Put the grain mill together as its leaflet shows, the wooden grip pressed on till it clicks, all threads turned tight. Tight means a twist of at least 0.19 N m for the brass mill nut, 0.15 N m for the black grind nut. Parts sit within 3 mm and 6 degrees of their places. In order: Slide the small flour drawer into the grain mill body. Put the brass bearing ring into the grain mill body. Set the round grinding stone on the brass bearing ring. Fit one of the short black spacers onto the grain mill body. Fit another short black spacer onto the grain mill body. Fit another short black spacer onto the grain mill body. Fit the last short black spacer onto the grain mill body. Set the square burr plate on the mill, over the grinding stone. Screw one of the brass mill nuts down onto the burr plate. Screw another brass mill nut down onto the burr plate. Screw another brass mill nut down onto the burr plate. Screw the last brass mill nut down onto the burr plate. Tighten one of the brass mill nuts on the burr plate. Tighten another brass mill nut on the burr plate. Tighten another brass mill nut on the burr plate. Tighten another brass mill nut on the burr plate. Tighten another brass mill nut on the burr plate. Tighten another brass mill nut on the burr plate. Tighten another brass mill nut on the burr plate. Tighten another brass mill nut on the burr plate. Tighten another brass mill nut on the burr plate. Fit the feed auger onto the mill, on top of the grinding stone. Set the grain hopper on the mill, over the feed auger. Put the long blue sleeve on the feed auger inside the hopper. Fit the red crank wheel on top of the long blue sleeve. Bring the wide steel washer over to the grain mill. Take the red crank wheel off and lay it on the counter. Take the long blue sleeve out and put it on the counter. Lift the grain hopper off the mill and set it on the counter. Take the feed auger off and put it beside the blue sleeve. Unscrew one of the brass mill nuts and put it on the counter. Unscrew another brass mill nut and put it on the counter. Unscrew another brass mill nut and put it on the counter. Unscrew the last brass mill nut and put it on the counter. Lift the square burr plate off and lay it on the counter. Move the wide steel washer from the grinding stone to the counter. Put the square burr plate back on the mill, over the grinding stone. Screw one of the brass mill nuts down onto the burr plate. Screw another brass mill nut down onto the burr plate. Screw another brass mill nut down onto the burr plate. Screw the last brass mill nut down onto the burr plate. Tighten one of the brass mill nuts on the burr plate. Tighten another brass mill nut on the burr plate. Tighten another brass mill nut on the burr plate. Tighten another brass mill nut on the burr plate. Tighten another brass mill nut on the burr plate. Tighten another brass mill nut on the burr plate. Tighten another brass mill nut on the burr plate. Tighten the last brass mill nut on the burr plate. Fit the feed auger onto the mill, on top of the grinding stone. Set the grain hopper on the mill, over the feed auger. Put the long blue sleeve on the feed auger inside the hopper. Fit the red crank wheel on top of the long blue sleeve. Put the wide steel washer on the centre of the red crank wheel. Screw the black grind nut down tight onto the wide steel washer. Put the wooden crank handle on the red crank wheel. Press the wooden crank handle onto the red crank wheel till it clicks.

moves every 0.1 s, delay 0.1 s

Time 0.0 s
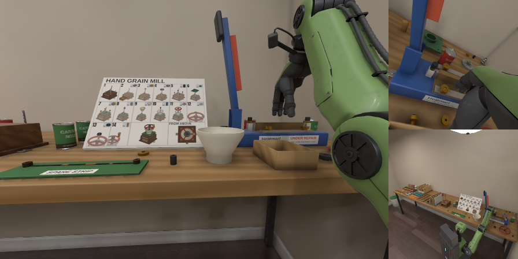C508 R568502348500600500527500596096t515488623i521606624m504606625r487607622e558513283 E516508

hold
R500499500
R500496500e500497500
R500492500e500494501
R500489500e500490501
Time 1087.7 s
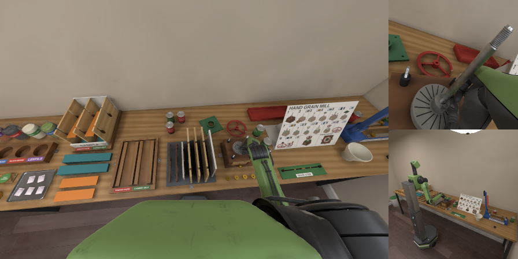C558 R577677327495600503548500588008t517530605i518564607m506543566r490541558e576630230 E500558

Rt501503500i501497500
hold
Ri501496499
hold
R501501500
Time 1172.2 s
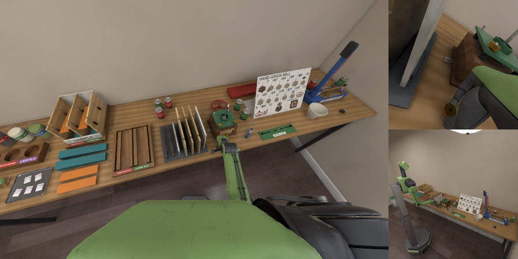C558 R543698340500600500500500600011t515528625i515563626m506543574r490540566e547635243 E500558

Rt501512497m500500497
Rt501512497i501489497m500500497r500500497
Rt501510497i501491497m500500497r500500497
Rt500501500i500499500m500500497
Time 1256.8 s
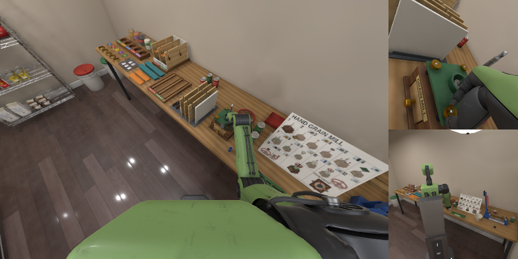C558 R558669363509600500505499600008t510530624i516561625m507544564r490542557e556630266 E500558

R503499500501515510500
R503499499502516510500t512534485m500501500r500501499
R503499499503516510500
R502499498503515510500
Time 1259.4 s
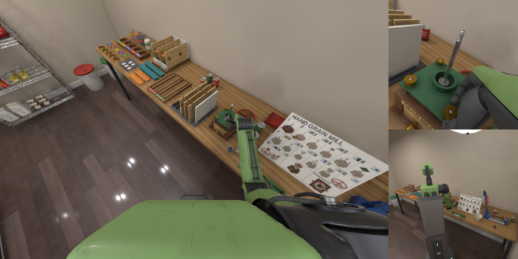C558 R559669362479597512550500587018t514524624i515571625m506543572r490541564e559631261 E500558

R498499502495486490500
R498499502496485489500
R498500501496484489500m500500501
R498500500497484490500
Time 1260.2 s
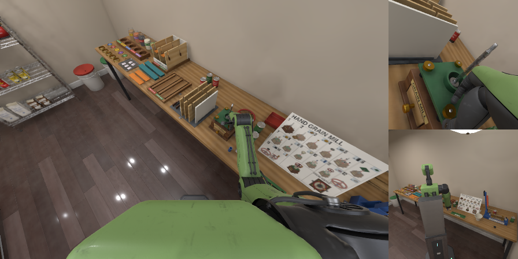C558 R559669363506600500510500599018t515524624i515570625m506543574r490540566e556630266 E500558

R498500499500485490500
R498500499501485490500
R498500499501485489500
R498501499502485489500
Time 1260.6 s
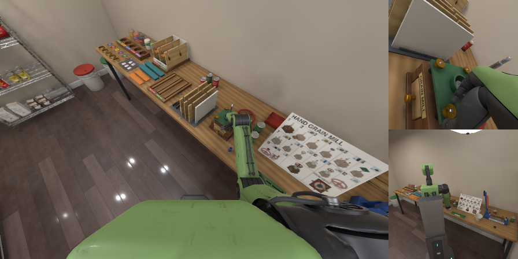C558 R558669362523597504485500599018t515524624i515570625m506543574r490540566e555631265 E500558

R498500499503485489500
R497501498503485489500
R498501498504486489500
R498501499505487489500
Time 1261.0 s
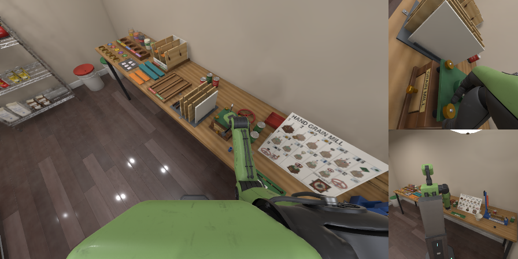C558 R558669362536592514464500593018t515524624i515570625m506543574r490540566e553632261 E500558

R499501499503492493500
hold
hold
R500500500500500500500
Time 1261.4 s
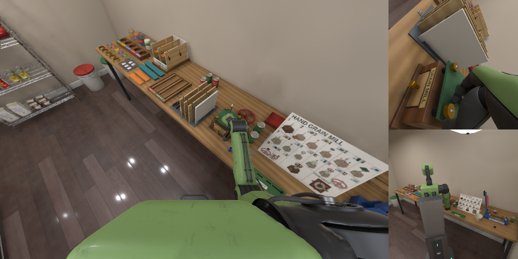C558 R558669362542588521455500589018t515524624i515570625m506543574r490540566e553633259 E500558

hold
Rt500503500i500497500
Rt500504500i500496500
Rt500504500i500496500
Rt500504500i500496500
Rt500503500i500496500
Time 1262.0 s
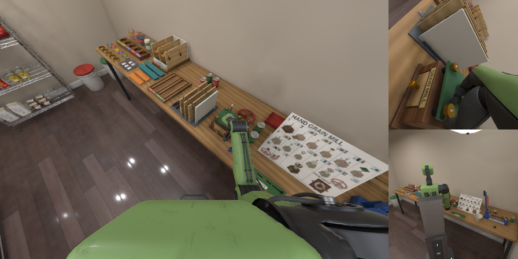C558 R558669362542588522455500589013t515527624i515567625m506543574r490540566e553633259 E500558

Rt500504500i500496500
Rt500498500i500496500
Rt500506498i500494498
Rt502519494i503482493m500500497r500500498
Rt503530488i505472487r500500497
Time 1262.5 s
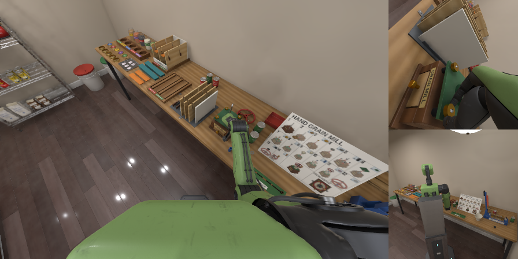C558 R558669362542588521455500589009t515529624i515563625m506543574r490540566e553633259 E500558

R500499500500501501500t504532487i506470486m500500497
R500499500498506505500m500500497r500500497
R500499501496511509500m500500497r500500497
R501498502495513511500m500500497
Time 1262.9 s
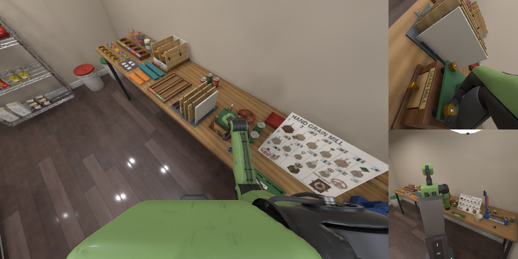C558 R558669362539591518460499591007t514530624i515562625m506543570r490540562e553632260 E500558

R502498502496514511500m500500497r500500497
R503498501497515511500
R503498501498516511500t508533486i505472487m500500497r500501497
R503499501498516511500
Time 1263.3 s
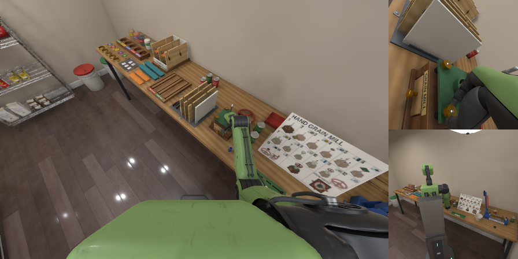C558 R558669362526596506480500598008t510530624i516561624m507544566r490540559e554631264 E500558

R503499500499516510500
R503499500500516510500t512533486m500501498r500501499
R503499500500516510500
R504499500500516510500t515533486r500501499
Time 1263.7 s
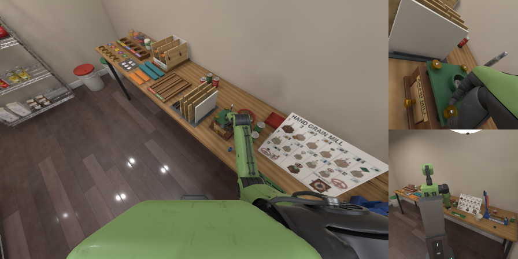C558 R558669363509600500505499600007t507530623i518561625m507544563r490542557e556630266 E500558

R504499499501516510500
R504499499502516510500t518533486r500501499
R504499499502516510500
R503499498503516510500
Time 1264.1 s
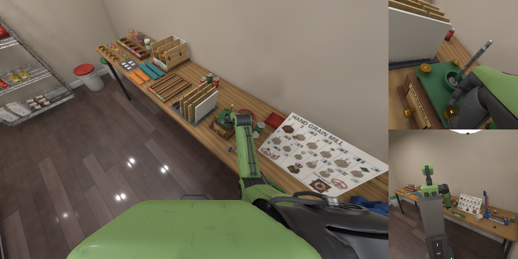C558 R558669363496600501524499597007t507531623i519561625m507545563r490543556e557630265 E500558

R503499498504516510500t519533485
R504500498504516510500
R503500498505514510500t521533485
R503499499503509506500
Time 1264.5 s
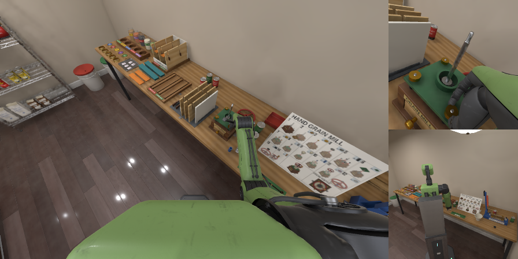C558 R559669362482598509545500589007t507532623i519562625m507545563r490543555e558631263 E500558

R500499500501504503500t521531486i503471486
hold
hold
R497500501i505473488 B500500500
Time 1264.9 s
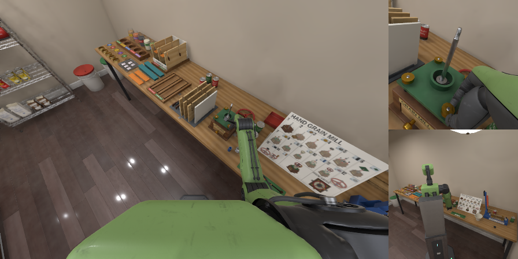C558 R559669362479597512550500587006t512532623i515562625m507545563r490543555e558631261 E500558

R498500501500500500500
hold
Rt504528488i506472486
hold
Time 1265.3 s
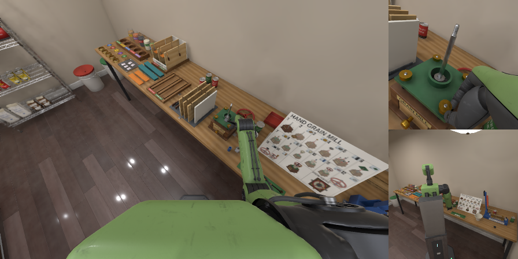C558 R560670361480597511550501587000t517539622i516557624m507544563r490543555e558631262 E500558

R492498507
Rt505516493i505475488
Rt505509495i505477489
Rt505507496i505479490r500500501
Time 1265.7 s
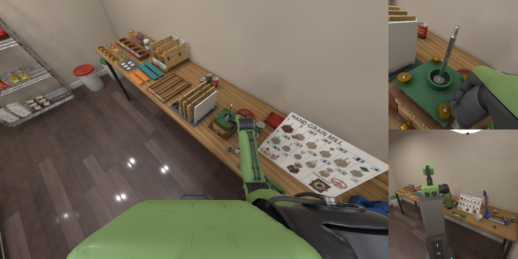C558 R560670362480597511550500586000t512552617i517555623m507544563r490543555e558631261 E500558

R492499500t504496500i503489495m500500502r500499503
Rt503478505i501507502m500499504r500499506
Rt503469507i500517504m500500507r500498509
Rt503468508i498518503m500499506r500498507
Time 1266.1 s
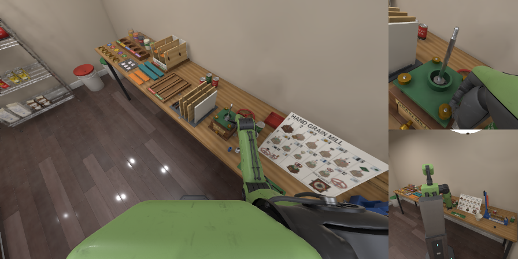C558 R560669362480597512550500586000t509543617i517563626m507544567r490542562e559631261 E500558

R493502499t507470507i498512501m500500506
Rt506484503i499503499m500500505r500500502
R501501501t502499501i500499499r500500501
R502499500t500505500i500498499
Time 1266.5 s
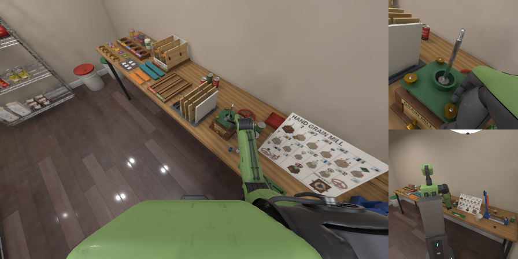C558 R560669362479597512550500587029t516515624i515574626m507544573r490540566e560631261 E500558

R501496499t499507500i500498500
R498490500501500500500
R498479501501501500500
R498470501500500499500t500502500i500499499
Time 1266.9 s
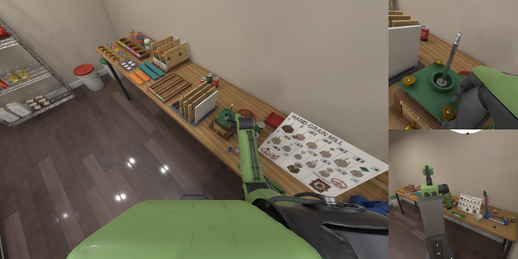C558 R559667362479597512550500587021t515522624i516572626m507544574r490540566e559631261 E500558

R495465503499496497500t500501500
R492468505499491494500
R489479507499487492500i499500500
R488489508499485491500
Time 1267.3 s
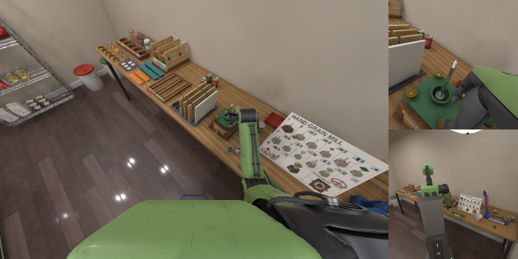C558 R557653363484598510543497590020t515523624i516571625m507544574r490540566e559630265 E500558

R488494508499484491500
R489495508500484491500
R489495507500484491500
R489493507500485491500
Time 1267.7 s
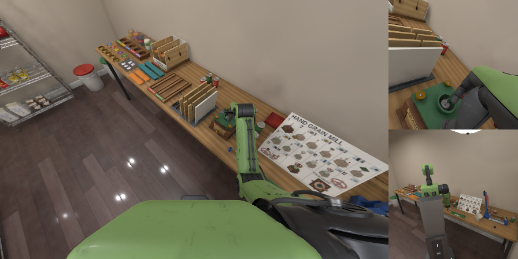C558 R553651366496600507520494598020t515523624i515571625m507544574r490540566e555629269 E500558

R489492508500485491500
R489493508500485491500
R489493508501485490500
R489492508501484490500
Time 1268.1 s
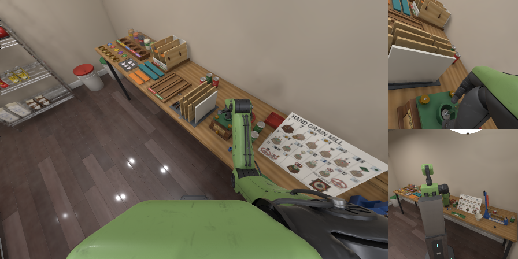C558 R549648370508599508498493600020t515523624i515571625m507544574r490540566e551628273 E500558

R489492508501485490500
R489491509501485491500
R489492509502485490500
R489491509502485490500
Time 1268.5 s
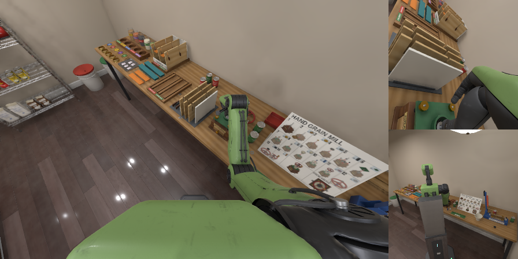C558 R545644373520597512474493596020t515523624i515571625m507544574r490540566e547626277 E500558

R489490508502485490500
R489490508502485490500
R490490509502486490500
R489495509502486491500
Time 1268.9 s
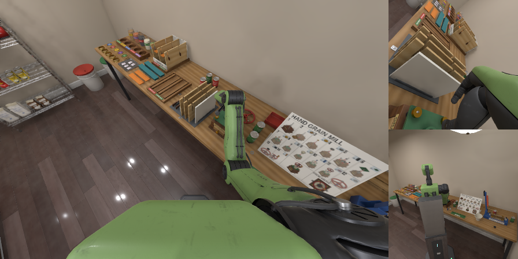C558 R541640377530593521453495588020t515523624i515571625m507544574r490540566e543624280 E500558

R490511508502488491500
R492527506502491493500
R496540503501495496500
R498544501
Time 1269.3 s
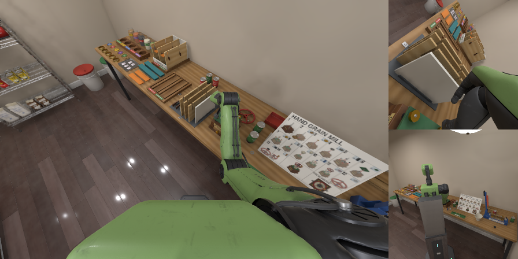C558 R538646381537588529439499580020t515523624i515571625m507544574r490540566e540624281 E500558

R500540500
R500528500
R499515499
hold
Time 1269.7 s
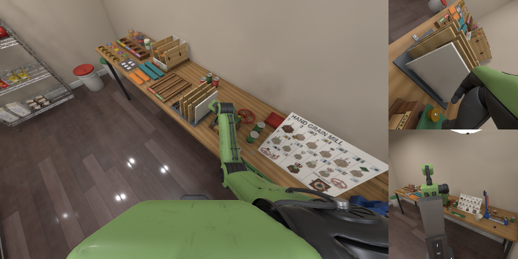C558 R538661381537588529439500579020t515523624i515571625m507544574r490540566e540625278 E500558

hold
hold
R502509500501500499500
R503518499502499498500
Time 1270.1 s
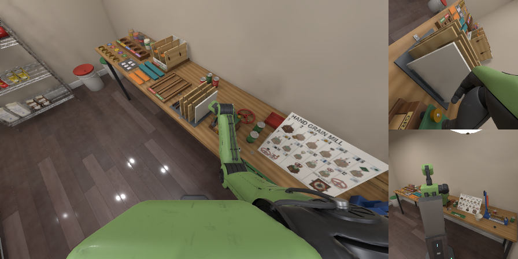C558 R538662381538588530439499579020t515523624i515571625m507544574r490540566e540626277 E500558

R504521498502498497500
R503516498
R501509499501499499500
hold
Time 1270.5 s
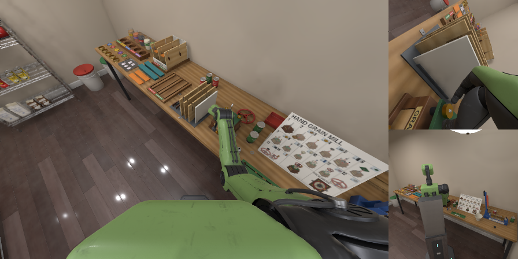C558 R539669380540586532438500578020t515523624i515571625m507544574r490540566e541627275 E500558

hold
hold
Rt500504500i500495500
hold
Rt500504500i500495500
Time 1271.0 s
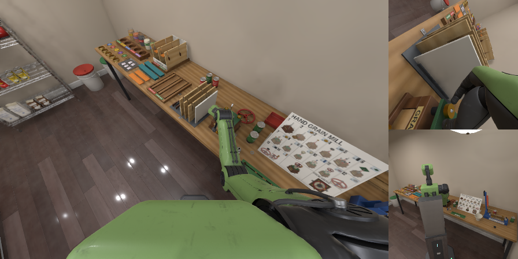C558 R539669380540586532437500578017t515524624i515569625m507544574r490540566e541627275 E500558

R500500500t500503500i501495500
Rt500503500i501495500
Rt500503500i501495500
Rt499500500i500498500
Rt501512497i502487496m500500498r500500498
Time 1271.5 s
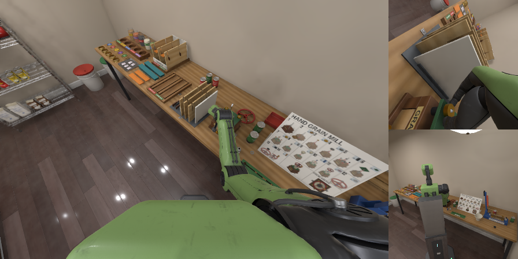C558 R539669380540586532437499578011t515528624i516564626m507544574r490540566e541627275 E500558

Rt502524491i504475489m500500497r500500497
Rt504532486i506468484m500500497r500500497
R501499500498503502500t503531487m500500497r500500497
R501499501495507507500t503532487i506469485m500500497r500500497
R501499502493511510500t503531487m500500497r500500497
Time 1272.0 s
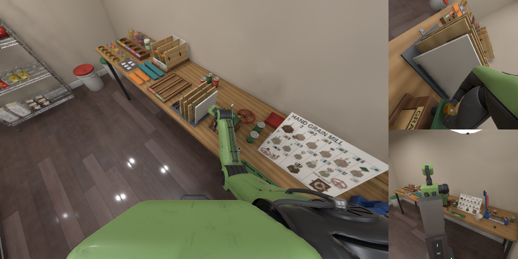C558 R539669380538587530440499580008t516530624i515562625m507544571r490540562e541627275 E500558

R502499501493513511500m500500497r500500497
R502499501493514511500
R502499502494514511500m500500497r500501497
R502499501495515511500
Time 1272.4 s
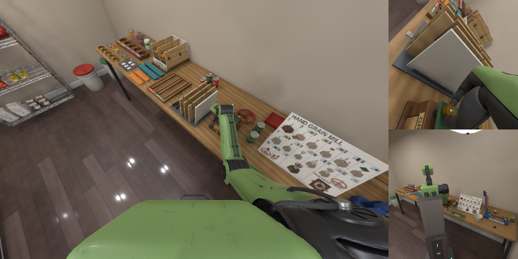C558 R539669380528595514456500590008t514530624i516561625m507544567r490540559e542624280 E500558

R502499501496515511500t506532486m500500497
R502499501497515511500m500500497r500501499
R502499501497515511500
R503499501498515511500
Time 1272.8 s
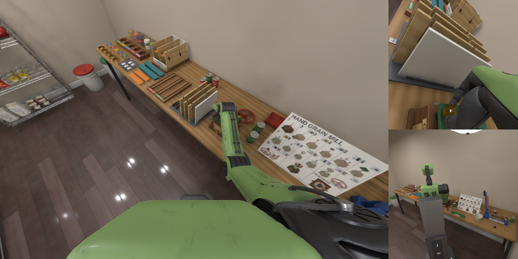C558 R539669381514599504477499597008t513530624i516561625m507544563r490542557e543623283 E500558

R503499500498516510500m500501499r499501499
R502499500499516510500
R502500500500515510500
R502500499501515510500
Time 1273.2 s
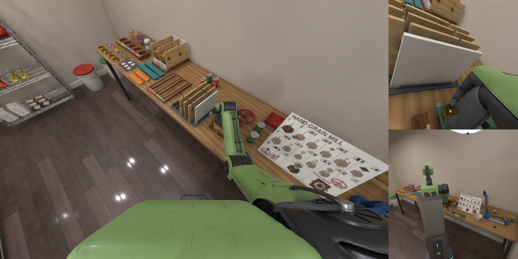C558 R540669381499600500499500600008t513530624i516561625m507545562r489543556e545622283 E500558

R503500499501516511500
R502500500501513509500t509531487
hold
hold
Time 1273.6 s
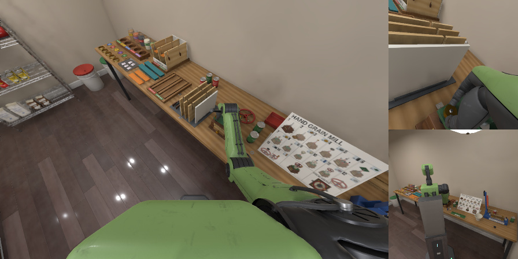C558 R540669381486599503518500598008t512530624i516561625m507545562r489543556e546623282 E500558

hold
Rt504517495i502484494
Rt499500500i500500501
Rt500499500i500501500
Rt500498500i500503500
Rt500497499i500503499
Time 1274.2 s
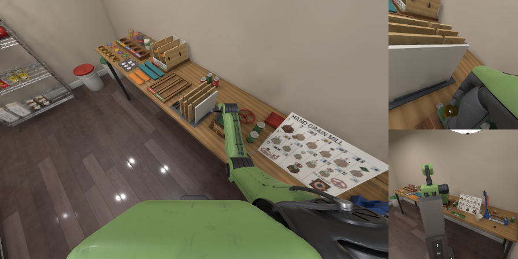C558 R540669381486599503518500598011t512528624i516563626m507545562r489543556e546623282 E500558

Rt501495500i500506500m500499503r500499502
Rt502496500i499505500m500499506r501498506
Rt502498501r501497507
R500500500499497498500m499500506r501498506
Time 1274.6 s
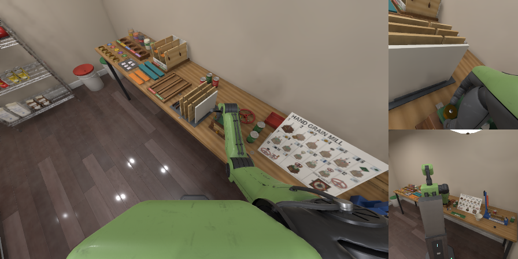C558 R540669381486599503518500598018t513524624i516569625m507544565r489542558e546623282 E500558

R499500500499491494500m499500506r500500505
R498499500499486490500m500500502
R498500500499484489500m500500502
R497500500500484489500m500500502r500500501
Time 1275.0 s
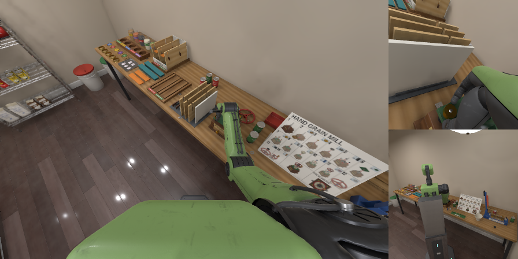C558 R540669381494600501507500600019t514523625i515570625m506544572r490540565e545623283 E500558

R497500499500484490500
R498500499501485490500m500500502
R498500499502485490500
R498501499502485489500
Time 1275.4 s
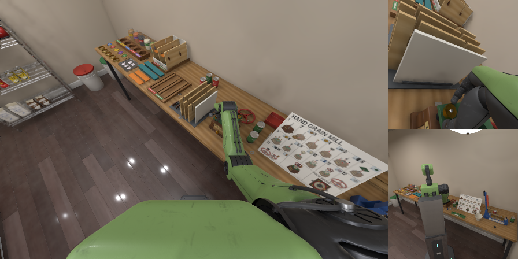C558 R540669381511599502482500598018t514523625i515570625m506543574r490540566e544622283 E500558

R498500499503485489500
R498500499504485489500
R498501498504485489500
R498501498505486489500
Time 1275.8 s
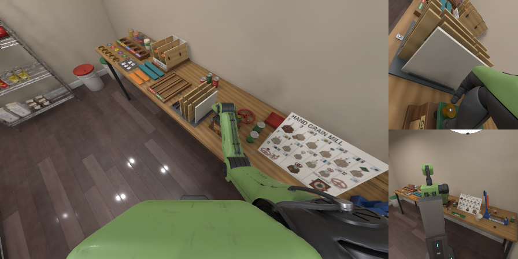C558 R540669381523597510463500593018t514523625i515570625m506543574r490540566e543623282 E500558

R498501498506486489500
R498501498507487489500
R499501498508487489500
R499501498506490491500
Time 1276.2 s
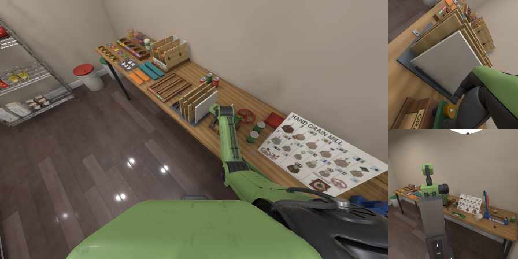C558 R539669380536589526443500582018t514523625i515570625m506543574r490540566e541626276 E500558

R499500499503495495500
hold
hold
Rt501505500i500496500
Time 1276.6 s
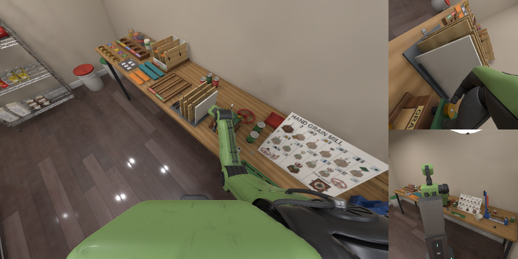C558 R539669380540586532437500578018t514523625i515570625m506543574r490540566e541627275 E500558

Rt501506500i500495500
Ri500495500
Rt500505500i500495500
Rt500505500i500495500
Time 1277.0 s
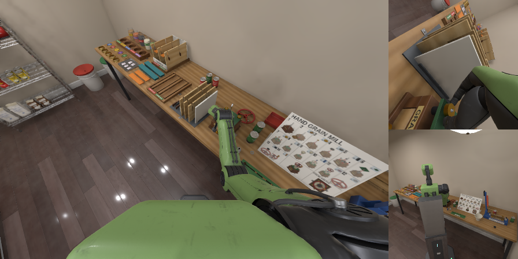C558 R539669380540586532437500578011t515528625i515565626m506543574r490540566e541627275 E500558

Rt500505499i500494499
Rt502517494i503483494m500500498r500500498
Rt503529488i505472487m500500497r500500497
R501500500500501501500t504532486i506469485m500500497
R501499500497505505500t504533485i505468485m500500497r500500497
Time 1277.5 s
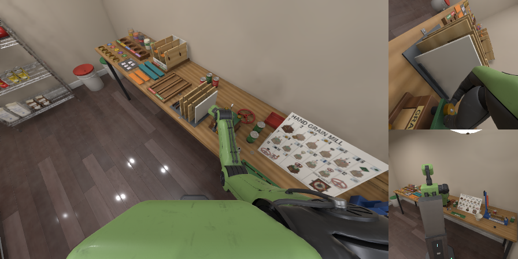C558 R539669380540586532437500578007t515531624i517562625m506544572r490540564e541627275 E500558

R501499501493510509500m500500497r500500497
R501499502492513511500m500500497
R502499502493514511500m500500497r500500497
R502499502494514511500
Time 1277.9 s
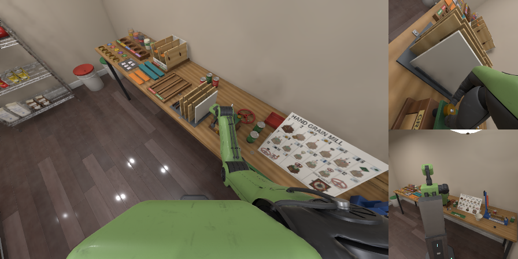C558 R539669380532593519449500586007t513531624i516562625m507544568r490540561e542625278 E500558

R502499502495514511500t507533485m500500497r500501497
R503499501496515511500
R503499501496515511500t509534485i506470485m500500497r500501498
R503499501496515511500
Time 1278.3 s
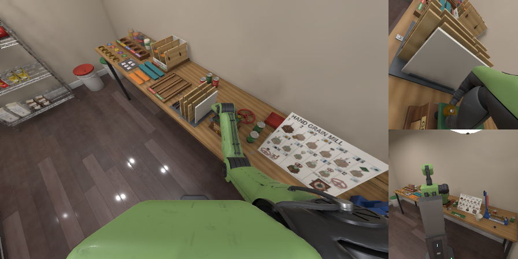C558 R539669381519598507468499595007t512531624i516562625m507544565r490541557e543623282 E500558

R503499501497515510500
R503499501498516510500i506470486m500501499r500501499
R503499500499516511500
R504499500500516511500
